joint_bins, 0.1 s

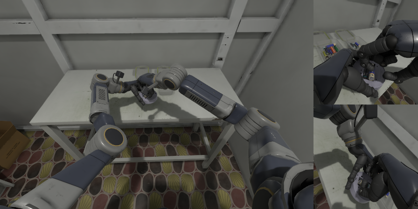R joints 31 67 -71 86 49 -55 20, 620 -42 154, 22 16 -96, 83 49 27, 11, tips 17 28 106, 17 65 108, 6 44 74, -10 40 66, -21 39 60. L joints -21 66 55 35 11 -82 -25, 644 -56 107, -37 -66 -66, -87 50 -2, 90, tips 15 6 125, 20 -100 125, 4 -98 125, -12 -91 121, -27 -92 108. Torso joints 576. Camera 114 -15 598, 68 -12 -72, -17 -98 0

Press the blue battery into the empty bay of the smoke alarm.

128 128 128 128 128 128 128 26 134 131 129 127 131 130 128 128 130 128 128 128 128 128 128 128 128 128 128 128 128 128 199 128 128 128 128 128 128 128 128 128 128 128 128 128 128 128 128
